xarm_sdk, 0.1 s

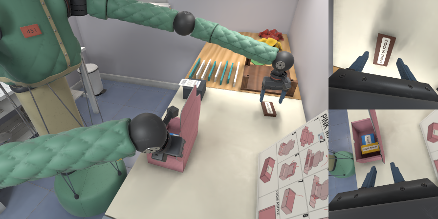R 847 -60 203, -9 53 -84, 96 26 6, 40. L 997 586 62, 0 0 -100, -91 -42 0, 79. Base. Camera 1113 -410 699, -50 62 -61, 80 59 -6
right.set_servo_cartesian([846.9, -59.7, 203.1, 175.8, -32.6, 107.5])
right.set_gripper_position(308)
left.set_servo_cartesian([997.1, 586.3, 62.5, 179.9, 0.3, -65.0])
left.set_gripper_position(609)
base.move(0.0, 0.0, 0.0)

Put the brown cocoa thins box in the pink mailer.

right.set_servo_cartesian([847.2, -59.7, 202.8, 175.8, -32.6, 107.5])
left.set_servo_cartesian([997.5, 587.6, 37.0, 179.8, 0.1, -64.9])
left.set_gripper_position(597)
